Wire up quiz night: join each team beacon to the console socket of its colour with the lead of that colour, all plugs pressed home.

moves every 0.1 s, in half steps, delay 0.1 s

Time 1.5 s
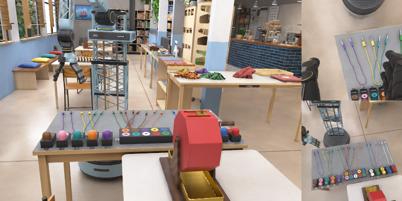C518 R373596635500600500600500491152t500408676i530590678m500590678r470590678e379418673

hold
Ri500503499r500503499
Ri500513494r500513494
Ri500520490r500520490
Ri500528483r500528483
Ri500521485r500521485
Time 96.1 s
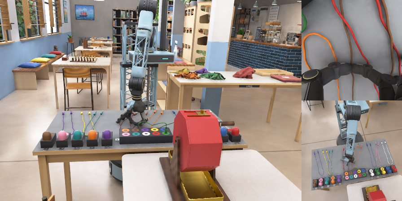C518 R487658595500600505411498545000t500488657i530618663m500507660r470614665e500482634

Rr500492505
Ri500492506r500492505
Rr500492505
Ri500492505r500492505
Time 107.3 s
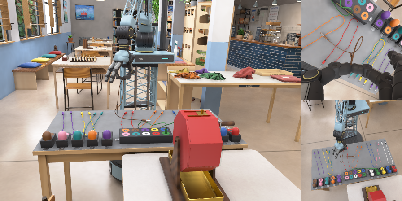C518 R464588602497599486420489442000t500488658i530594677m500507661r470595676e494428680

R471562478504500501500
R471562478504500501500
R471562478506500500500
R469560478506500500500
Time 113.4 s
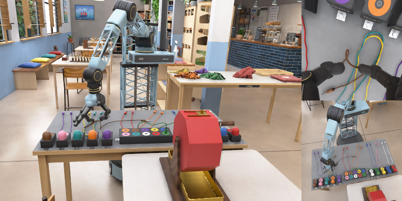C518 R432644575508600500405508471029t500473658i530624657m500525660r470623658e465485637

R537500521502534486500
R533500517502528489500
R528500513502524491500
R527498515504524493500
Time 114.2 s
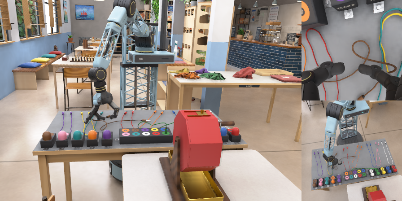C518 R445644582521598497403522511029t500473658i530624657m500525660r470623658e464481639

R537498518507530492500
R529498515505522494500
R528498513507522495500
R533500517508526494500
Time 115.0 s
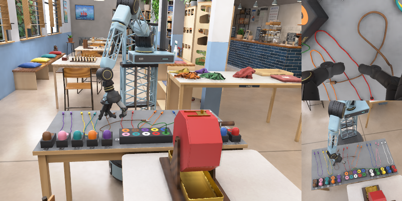C518 R461644590529596497422526556029t500473658i530624657m500525660r470623658e472476640

R528498516508526499500
R527498515508522499500
R532500515508526499500
R540500521511532499500
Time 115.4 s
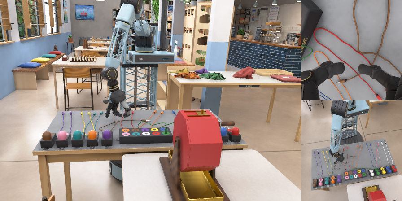C518 R468643593530595497434523571029t500473658i530624657m500525660r470623658e477474640

R546498523513536500500
R544498522513534503500
R537498518510528503500
R529500515507524504500
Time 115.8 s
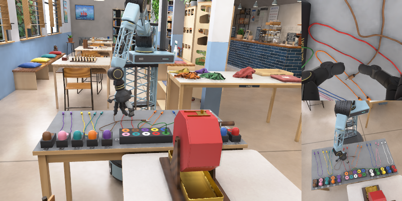C518 R477643598528596498453516587029t500473658i530624657m500525660r470623658e486472640

R527498515507524504500
R534498519509526502500
R541498520509532505500
R544500522510536506500
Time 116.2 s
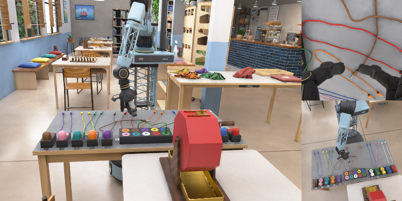C518 R482643601527596499467511594029t500473658i530624657m500525660r470623658e491471640

R547500525509538508500
R547498525509538508500
R544502525509538508500
R543510529509536508500
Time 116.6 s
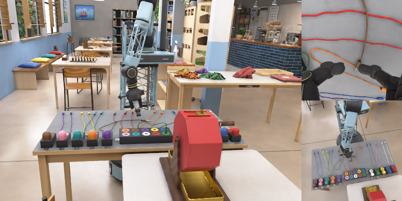C518 R492643606521598499496502600029t500473658i530624657m500525660r470623658e506468642

R534526532506526508500
R518538531503516505500
R506530521502508501500
hold
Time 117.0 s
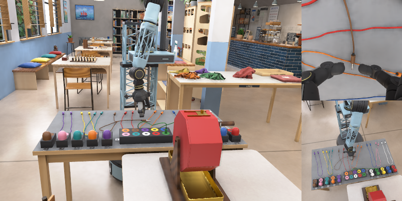C518 R498647611517599499512499599029t500473658i530624657m500525660r470623658e510470641

hold
hold
hold
R502526501t500503500m500497500
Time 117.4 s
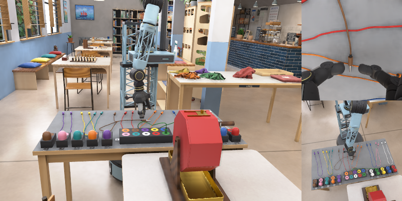C518 R498649612517598499514498599029t500473658i530624657m500525660r470623658e509471641

R504548501t500505500m500495500
R503552500500502500500
R500534497t500504500m500495500
R502516501t500503500m500495500
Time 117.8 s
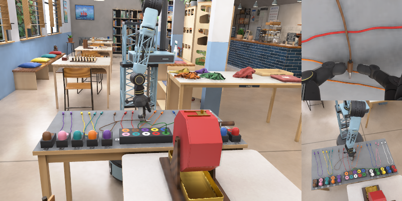C518 R499656612517599500514498599021t500476658i530624657m500521660r470623658e507477637

Rm500495500
Rt500502501m500496501
Rt500503501m500496501
Rt500503501m500496501
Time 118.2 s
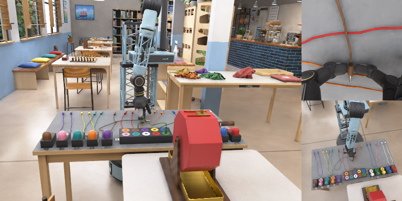C518 R499658612517599499514499599013t500479657i530625657m500515659r470623658e506478636

Rt500500501m500500501
Rt500499500i500499501m500498499r500501499
Rt500501499i500496503m500495497r500498502
Rt500503499i500492507m500493497r500493506
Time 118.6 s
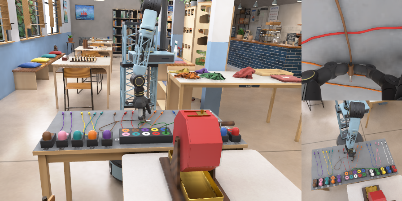C518 R499658612517599499514499599009t500480656i530624657m500513659r470622659e506478636

Rm500494497r500491507
R499498502t500504500m500494498r500490507
R500492500i500490508r500493505
R501482498t500504499i500490508m500494498r500492505
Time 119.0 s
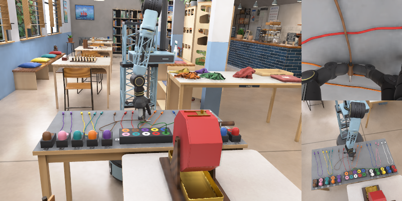C518 R499658612517599500514498599008t500481657i530621660m500512659r470612667e507478636

R501472498t500505498i500491507m500493497r500492505
R500466500i500492506r500492505
R498464499i500494504m500492496r500493504
R498476499
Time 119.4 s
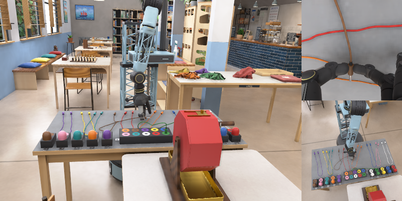C518 R499652612517598499514498599007t500482657i530611668m500512660r470603673e508474639

Rt500503499m500495498
Rt500502500m500497499r500500499
Rt500502499i500501499r500502498
Ri500502498r500504497
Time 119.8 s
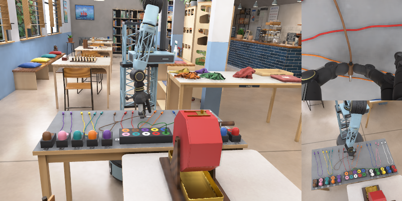C518 R499650612517598499514498599008t500481658i530607670m500512660r470600674e509472640

R487490497496498502500t500503498i500501499m500495497
R462476489490492505500t500504498i500497502r500500501
R436460479485486508500i500494503m500494497r500497502
R420452473481484510500r500495502
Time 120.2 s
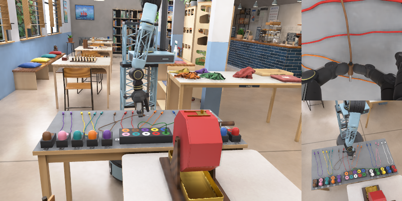C518 R494647611515599495511503599007t500481658i530607670m500512660r470603672e506469641

R423454473481484513500t500505498i500495503m500492496r500496502
R435462478483486517500i500494503m500491496r500496502
R446472480486488520500t500506497i500494503m500490495e453472521
R453478481489490519500t500507496m500489494r500497501e464480517
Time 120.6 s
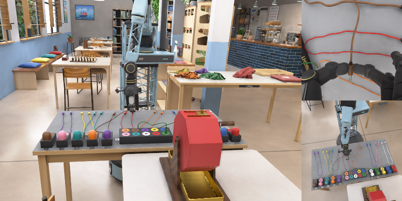C518 R478638605504598483498517599007t500482658i530598675m500512660r470597675e490459648

R464484487491494516500i500497501r500498501e487488510
R472490492494496513500t500508496m500488493e521496503
R477492493495496515500t500507497i500498501m500489494e565502495
R477492490495494515500t500506497m500491495r500499500e587508493
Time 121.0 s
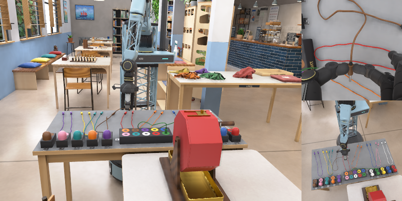C518 R471635603495598479492521597006t500482657i530595676m500511660r470595676e493458648

R475490489494494513500t500505498m500492496e592512494
R466488487491494516500t500506497m500490495e597518494
R458484482490492521500t500505498m500492496e607526495
R452482480489492525500t500506497m500490495e613536494
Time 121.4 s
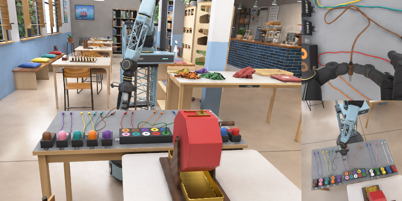C518 R464633600486595474485524596006t500482658i530594676m500512660r470594676e511461647

R442480479489490528500t500507497m500489494e621550494
R433476477490488531500t500508496m500488493e627566493
R436476476489488528500e614570493
R449482480492492522500e586564492
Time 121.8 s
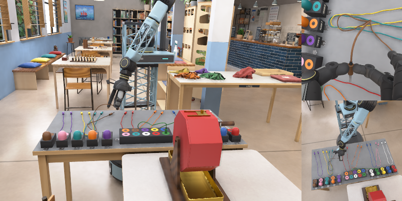C518 R453629597473590467474526593006t500482658i530594676m500512660r470594676e527468646

R448482481492492519500e569564491
R437482478489488522500e564578487
R423476473486484525500t500506497m500489494e561594481
R411472468485480524500t500507496m500488493e546608474
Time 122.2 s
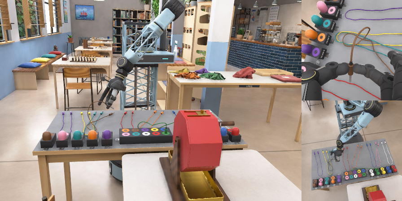C518 R440625592463583459463527589006t500482658i530594677m500512660r470594676e540480644

R414472471485480521500e526600472
R435480478487484515500e510578477
R443484483488484511500
R438482481488482511500
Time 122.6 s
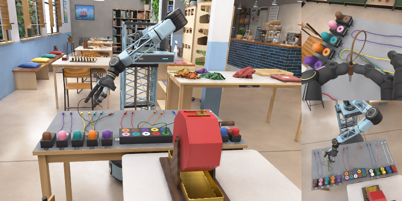C518 R424619586460574446447530580006t500482658i530594677m500512660r470594676e544500637

R423480479484478513500t500506497m500489494
R414478474480472514500m500490495
R420478476481472513500m500489494e428566462
R430482480482474511500t500507496m500488493e422542468
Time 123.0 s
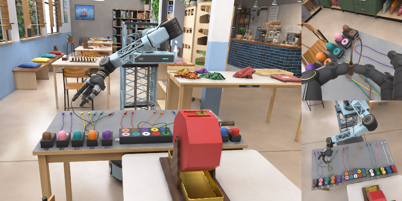C518 R408614581464563431431532565006t500482658i530594677m500512660r470594676e534513630

R445486484485480508500e431532475
R456488486486482507500
R453488472485482508500t500506497m500489494
R436486455483478514500t500505497m500491495
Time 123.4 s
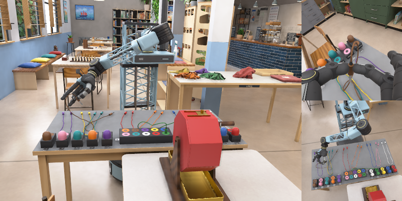C518 R399612578470555422422533554006t500482658i530594677m500512660r470594676e524518627

R430486434482478518500t500506497m500489494e423562482
R439490421482482521500t500507497e427532487
R451494416485488521500t500507496m500488493e410464494
R458494417486494520500e381404503
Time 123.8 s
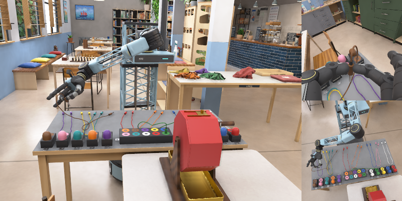C518 R385609562475541412411526538006t500482658i530594677m500512660r470594676e504524624

R461494416489496519500e366386514
R473502424490496518500e360398525
R481510436493496515500e363422530
R485516447494498513500e367442536
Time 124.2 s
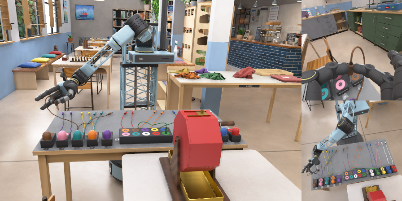C518 R378609547472530409407517534006t500482658i530594677m500512660r470594676e477506628

R486522451495498512500e371466537
R491532458495498512500e375488538
R495544466497496510500e378510538
R498552475495496509500e392530534
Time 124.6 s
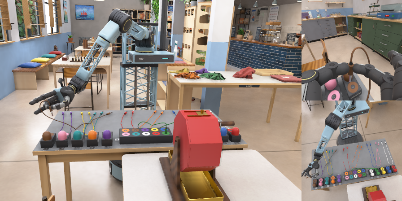C518 R376614539470524408406510533006t500482658i530594677m500512660r470594676e458502633

R500562479495496509500e403550530
R504572483494498510500e415568525
R505572485495498509500e432572521
R505562488496498507500e456568512
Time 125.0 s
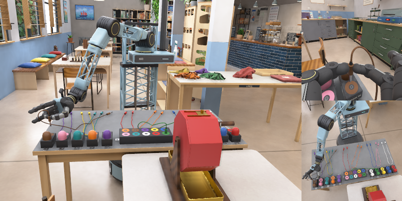C518 R375627535469518407405504532006t500482658i530594677m500512660r470594676e439511639

R505538494e479540506
Rt500506497m500489494e493514502
R500500500500500500500t500504498m500493496
R500500500t500503498m500494497
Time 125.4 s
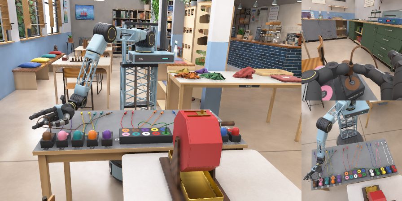C518 R375633534469517406405502531006t500482658i530594677m500512660r470594676e433520641

Ri500502499r500502500
R500502500t500506497i500505498m500490495r500505498
R494510498500500503500t500509495i500506497m500485491r500505498e488514505
R490518497t500512494i500502499m500481489r500502499e478522510
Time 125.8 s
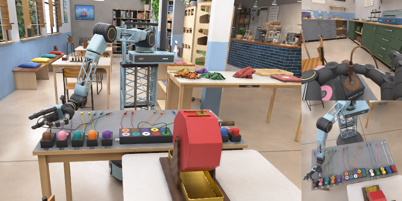C518 R375633534469517406405502532006t500482658i530597675m500512660r470598675e433521641

R491522498i500499500r500499500e474526512
R497524500i500497501r500497501e478526510
R502526501i500497501r500497501e477526512
R502526501i500498501r500498501e480524511
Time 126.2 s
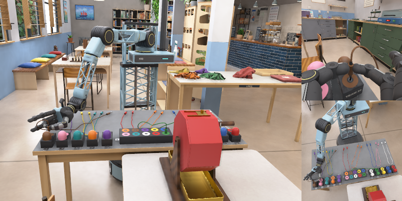C518 R374638533469516406405501532005t500483658i530597675m500511660r470597675e429525643

R502530501t500512493m500480487e481530510
R502536501t500515491m500476484e478532513
R503534500t500517490m500473481e477532512
R502538501t500519488m500470477e482532511
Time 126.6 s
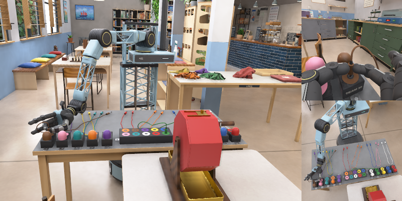C518 R374641533469515406405501532005t500483657i530595676m500511660r470595676e424530646

R502536501t500521486i500499500m500467474
Rt500523485m500464470r500499500
hold
Rt500524484
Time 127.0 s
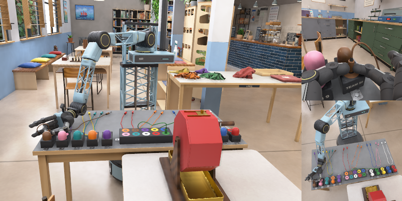C518 R374645533469516406405501532005t500483657i530594676m500512661r470594676e423533647

Rm500463470
Rt500519488i500506498m500469477r500506498
Rt500508495i500515492m500486490r500515492e488506508
Rt500498500i500522487m500503498r500522487
Rt500496500i500520487m500507499r500520487
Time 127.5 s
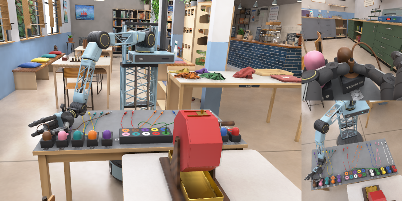C518 R374645533469516406405501532006t500483657i530608669m500512660r470608669e421533648

R500506497t500496501i500514490m500508500r500514490
Rt500496501i500510492r500510492
Rt500496502m500502501
Ri500503497
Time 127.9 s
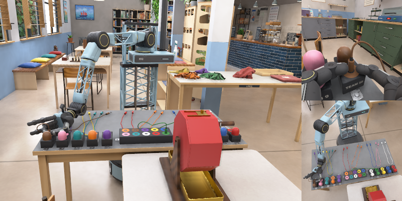C518 R374646533469516406405501532017t500480657i530624658m500520660r470624658e421534648

Rm500499500r500501499e492502503
R501500498t500497501
R501490498504500501500t500498501
R503476497508500499500e496460505
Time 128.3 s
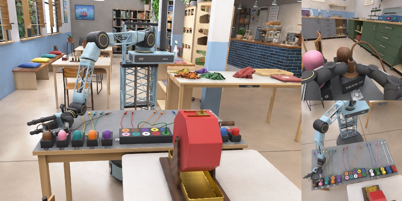C518 R374646533469517406405501532018t500478658i530624657m500519660r470625657e420534649

R502462494513500498500
R498462496514500496500t500501500
R501474496t500502499
R501490498
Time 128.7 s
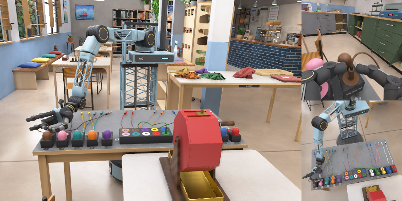C518 R374639532469525408405500532018t500478658i530624657m500519660r470625657e420522650

hold
hold
hold
Rt500502500m500497500
R500504500t500504500m500495500
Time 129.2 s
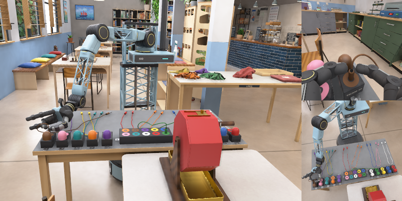C518 R374639532469525408405500532017t500479658i530624657m500519660r470625657e420522650

Rt500504500m500495500
R500504500t500504500m500495500
R500502500t500504500m500495500
R500506500t500504500m500495500
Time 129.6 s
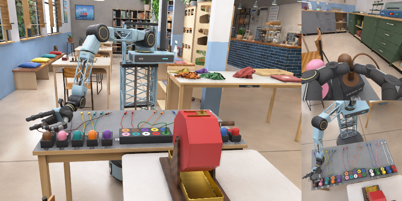C518 R374639532469525408405500532006t500484658i530624657m500512660r470625657e420523650

R501512498t500504500m500500499
R503520500t500508495i500497503m500486492r500497503
R502520501t500516489i500495505m500473481r500493506
Rt500522484i500493506m500464471r500493506
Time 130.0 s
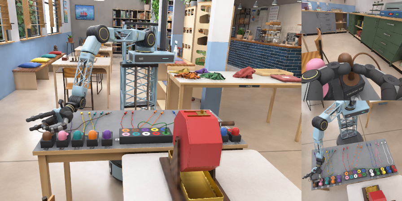C518 R374640532469525408405500532001t500486657i530623659m500511659r470622659e420525649

Rt500521485i500492506m500465473r500492506
Ri500492506r500492506
Ri500492506r500492506
R503512503t500518491i500496503m500470480r500496503
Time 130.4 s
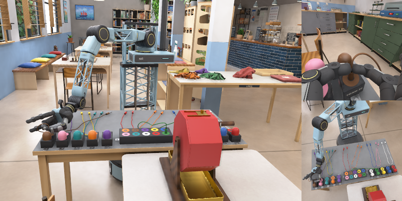C518 R374640532469525408405500532000t500487656i530614665m500510658r470614666e420524649

R503504503t500500507i500504497m500491502r500504497
R503498503t500476517i500511491m500519514r500512491
R501496498t500465517i500513490m500532515r500513490
R503486503500500500500t500464512m500541513
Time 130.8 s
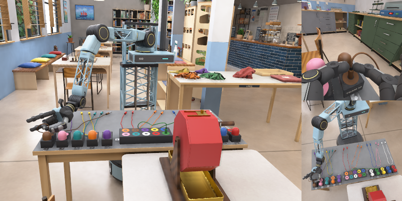C518 R374640532469526408405500532031t500470671i530621660m500524672r470621660e420523649

R507462522t500480505m500525507
R512438544504500498500t500493501m500510502e481418528
R517426560511500494500e480386541
R521424571518498489500t500501499m500499500e485372548
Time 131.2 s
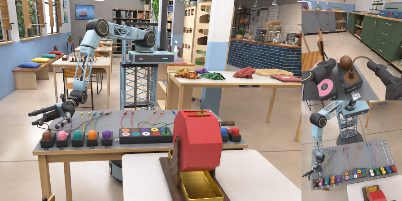C518 R376630540469529409405501532075t500450676i530625657m500548678r470625657e418509654

R529428580521494484500
R533442584523488480500
R536462581524484476500
R535484570521482476500
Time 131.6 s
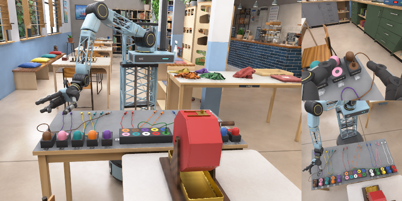C518 R382619554478543413404507528074t500450676i530625657m500548678r470625657e417489662

R529496552515482479500
R524504539513484482500e452488562
R524506536513484482500
R529510543515484479500
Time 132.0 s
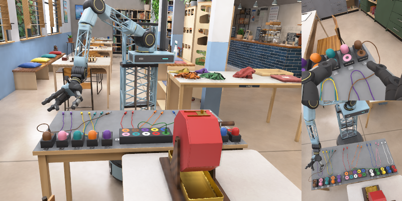C518 R390619564495555417404520518074t500450676i530625657m500548678r470625657e408481677

R535510548518484479500
R538512554521486479500
R543512558523490480500
R544514562527494481500e469494555
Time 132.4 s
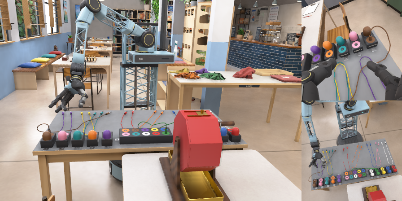C518 R397621573509564423406530514074t500450676i530625657m500548678r470625657e402480686

R540512555526498485500e484488537
R530510542521500491500
R534510543522502493500
R545512552528502492500
